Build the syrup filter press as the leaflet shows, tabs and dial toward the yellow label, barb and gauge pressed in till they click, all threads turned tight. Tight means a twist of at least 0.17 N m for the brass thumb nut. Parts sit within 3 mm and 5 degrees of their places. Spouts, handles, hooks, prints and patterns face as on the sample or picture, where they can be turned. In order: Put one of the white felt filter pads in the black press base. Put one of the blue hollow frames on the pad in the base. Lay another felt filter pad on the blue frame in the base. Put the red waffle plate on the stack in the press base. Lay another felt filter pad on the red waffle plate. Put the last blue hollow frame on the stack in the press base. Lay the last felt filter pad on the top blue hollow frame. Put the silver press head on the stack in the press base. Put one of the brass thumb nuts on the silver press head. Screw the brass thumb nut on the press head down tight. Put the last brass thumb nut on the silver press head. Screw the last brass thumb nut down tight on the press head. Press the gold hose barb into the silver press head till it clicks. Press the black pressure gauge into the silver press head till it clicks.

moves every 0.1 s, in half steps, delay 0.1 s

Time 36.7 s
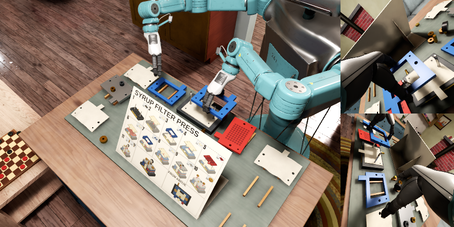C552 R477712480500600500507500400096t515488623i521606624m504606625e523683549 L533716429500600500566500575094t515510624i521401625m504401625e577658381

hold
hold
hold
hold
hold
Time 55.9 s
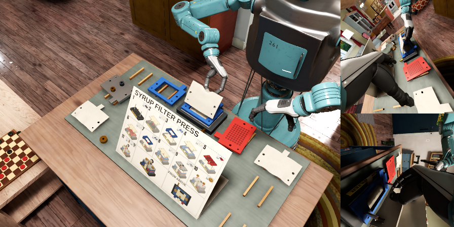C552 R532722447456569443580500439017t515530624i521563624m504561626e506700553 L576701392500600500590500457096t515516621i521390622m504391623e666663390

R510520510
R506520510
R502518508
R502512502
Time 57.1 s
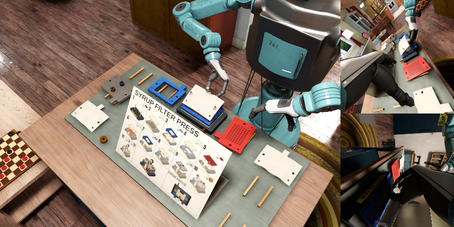C552 R534729449456570443580500439017t514529624i521563624m504561626e508703555 L576701392500600500590500457096t515516621i521390622m504391623e666663390

R500512502
R500510500
hold
R500500500
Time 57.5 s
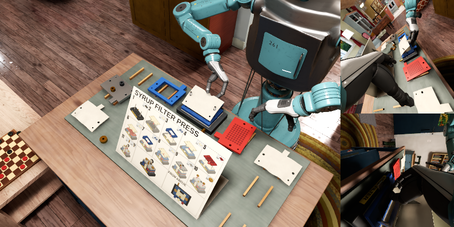C552 R534731450456570443580500439017t515529624i521563624m504561626e508704556 L576701392500600500590500457096t515516621i521390622m504391623e666663390

hold
hold
R500504500m500490495
R500510500
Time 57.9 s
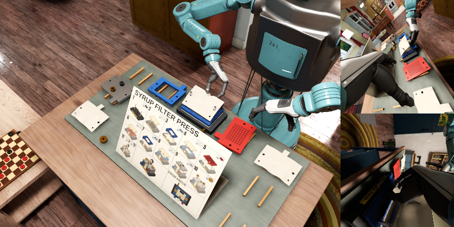C552 R534731450456570443580500439017t515529624i521563624m504560626e508704556 L576701392500600500590500457096t515516621i521390622m504391623e666663390

R500516500
R498520500502500498500
R500518500510500492500
R500514500521500485500
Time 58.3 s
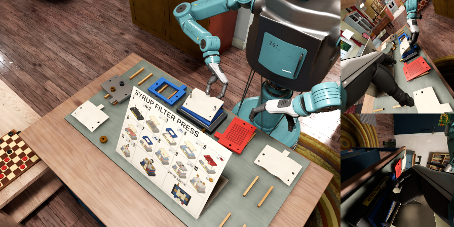C552 R534734450457570443580500439017t515529624i521562624m504560625e509705556 L576701392500600500590500457096t515516621i521390622m504391623e666663390

R498510502533500475500
R498504502541500468500
R498500500545500466500
R498498498545500466500
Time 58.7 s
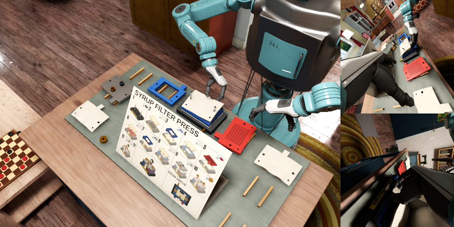C552 R534737450469586460580500440017t514529624i521562624m504560625e507703550 L576701392500600500590500457096t515516621i521390622m504391623e666663390

R498496496539500469500
R498496496533500475500
R496500498525500481500
R496500498517502487500t499509498i500499500m501493497e499492476
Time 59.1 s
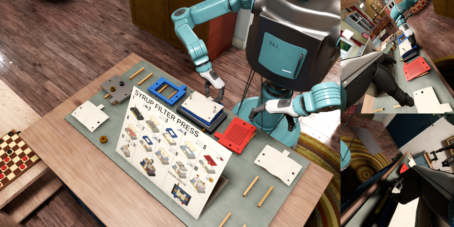C552 R535737451490599486580500440017t514529624i521562624m504560625e506701538 L576701392500600500590500457096t515516621i521390622m504391623e666663390

R498500498508502492500t500503499m500498499
Rt500499500i500501500m500501500
Rt500499500i500502500
Rt500498500i500503500m500502500
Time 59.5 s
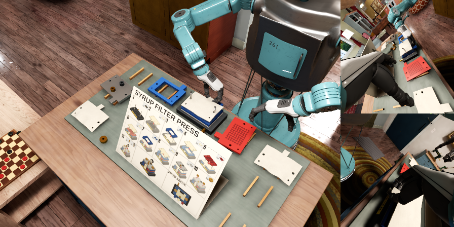C552 R535737451496600494580500440019t514528624i521562624m504561625e506700535 L576701392500600500590500457096t515516621i521390622m504391623e666663390

Rt500498500i500503500m500502500
Rt500494500i500506501m500507500
Rt500495500i500506501m500509500
Rt501497500
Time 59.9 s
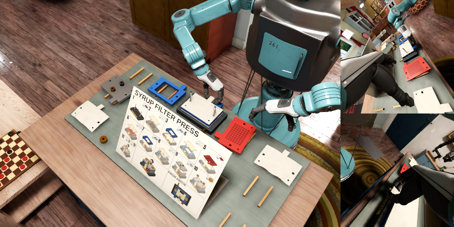C552 R535737451496600494580500439026t514525624i521566624m504565625e506700535 L576701392500600500590500457096t515516621i521390622m504391623e666663390

hold
hold
hold
hold
R500484500
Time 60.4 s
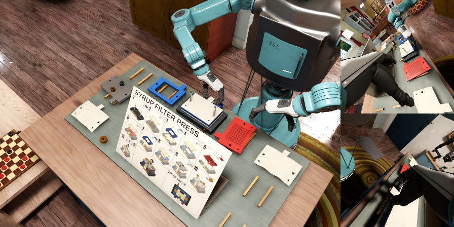C552 R535737451496600494580500439034t515522624i521571625m504572625e506700535 L576701392500600500590500457096t515516621i521390622m504391623e666663390

R500468500
R500464500
R500472500
R500484500
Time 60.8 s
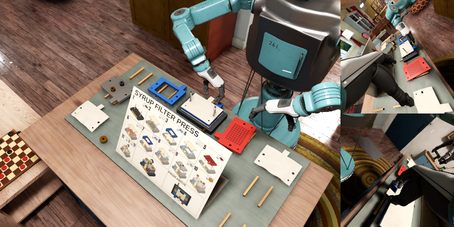C552 R535731451496600494580500439034t515522624i521571625m504572625e505698535 L576701392500600500590500457096t515516621i521390622m504391623e666663390

hold
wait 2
Rt500498500i500504500
Rt500485501i500519499m500510500
Rt500464497i500538494m500526498
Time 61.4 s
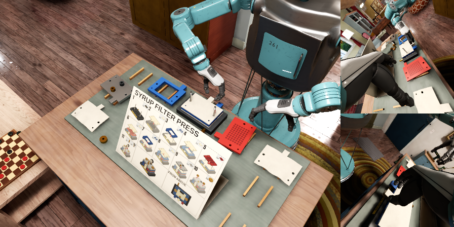C552 R535730451496600494580500439035t515522624i521572625m504572625e505697534 L576701392500600500590500457096t515516621i521390622m504391623e666663390

Rt500451486i500545487m500543491
Rt500460484i500537485m501545485
Rt499476485i500523487
Rt500489491m500516491
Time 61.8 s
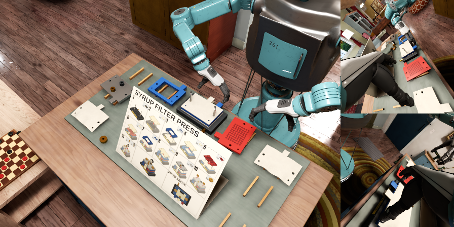C552 R535730451496600494580500439096t515474616i521619614m504614618e505697534 L576701392500600500590500457096t515516621i521390622m504391623e666663390

Rm500507495
hold
R506498494t500507506i500494505m500493506 L498504494t500495502i500504502m501505502
R517492483502500500500t500512509i500489510m500488510 L495514484500498500500t500490504i500509504m501510502
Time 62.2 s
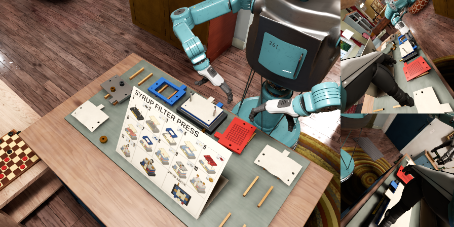C552 R535730451496600494580500439096t515464607i522629607m504630609e505697534 L576701392500600500590500457096t515516621i521390622m504391623e666663390

R531490465502498500500t500511509i500488510m500488510 L489526468500494500500t500490503i500510503m500511501
R548492446t500509506i500487509m500488508 L484538451500490500500t500491502i500509502m500511501
R563496430502498498500i500492505m500494504 L484542445500490500500i500509500m500512500
R573500419t500504502i500495503m500495503 L486540449500492500500t500497500i500511500m500513500
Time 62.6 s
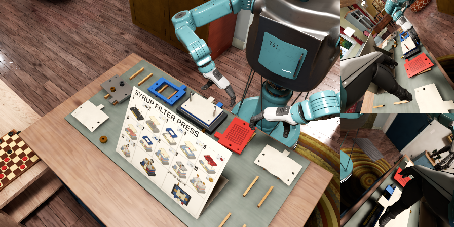C552 R541728444496600495580500440096t515476617i521616618m504617620e507697526 L574705386500600500592500461089t515505624i521401625m504402625e664666390

R577502411502498498500t500504502m500498501e542492402 L488530459498494500500t500493500i500511500m500512500
R576500409502498498500t500500501i500497501m500498501 L491520474498496500500t500489500i500512500m500512500
R561500410502498498500t500500499i500495502m500497501 L495512486t500489500i500512500m500512500
R539506417502498498500t500499499i500500499m500500499 L498506494500498500500t500490500i500512500m500511500
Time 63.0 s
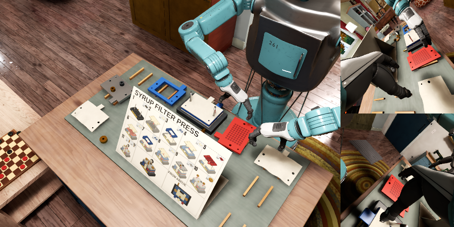C552 R556728427498600498581500441096t515481620i521611621m504612622e515696505 L572712377500600500594500465066t515497625i521415625m504418625e660669390

R511516430502498498500t500502500i500502499m500501499 Lt500490500i500506500m500505500
R488528446t500502501 Lt500490500i500505500m500503500
R477530465500500498500 Lt500490500i500504500
R481524481 Lt500496499i500506499m500503499
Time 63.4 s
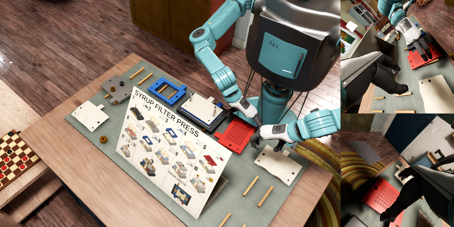C552 R560731412499600500582501443096t515482619i521611621m504612622e526694492 L571713376500600500594500466043t515485625i521425625m504427625e659669390

R488514492 Lt500499500i500501500m500501500
R494506496 Lt500497500i500502500
R498502498500500500500 Lt501487498i500507499m500503500
Lt500498500i500499500m500499500
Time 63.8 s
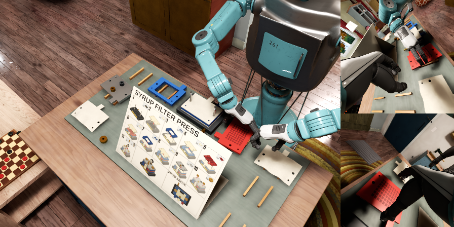C552 R558735409500600500582500442096t515483620i521612621m504612622e528695490 L571713376500600500594500466036t515480625i521429625m504429625e659669390

hold
hold
hold
hold
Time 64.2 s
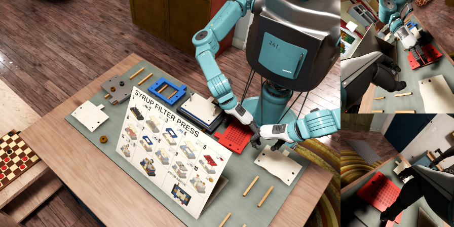C552 R558735409500600500582500442096t515483620i521612621m504612622e528695490 L571713376500600500594500466034t515477624i521429625m504428625e659669390

R498514500
R498528500
R498538500
R498538498
R500532498
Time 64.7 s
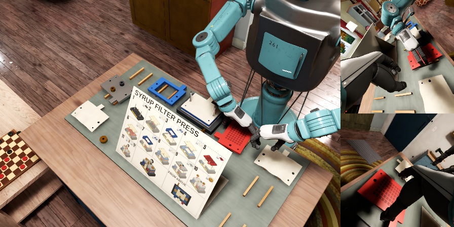C552 R557739409500600500582500442096t515483620i521612621m504612622e529697490 L571713376500600500594500466034t515478624i521429625m504428625e659669390

R500522500
R500512500
hold
R500500500
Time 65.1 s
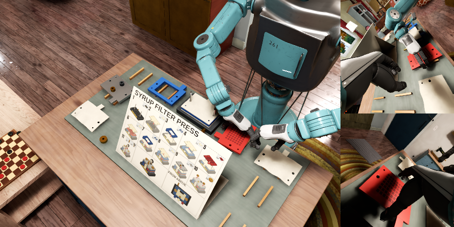C552 R557745409500600500582500442096t515483620i521612621m504612622e530699490 L571713376500600500594500466034t515478624i521429625m504428625e659669390

Rt500502501i500498501m500498501
Rt500507504i500492504m500493504
Rt500511504i500489504m500489503
Rt500511503i500489503m500489502
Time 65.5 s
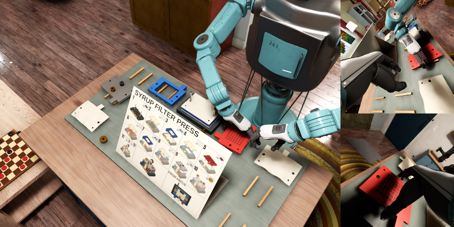C552 R557745409500600500582500442096t515486622i521607623m504608624e530699490 L571713376500600500594500466034t515478624i521429625m504428625e659669390

Rt500510501i500492501m500489500
Rt500496499i500497501m500499500
Rt500507502i499491502m500497501
Rt500520504i499484503m500494501
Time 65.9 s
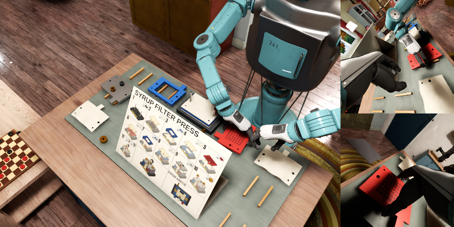C552 R557745409500600500582500442096t515488623i521601625m504601625e530699491 L571713376500600500594500466034t515478624i521429625m504428625e659669390

Rt501531504i499480503m500491501
hold
Rt501534504i500476501m500487500
Rt501533504
hold
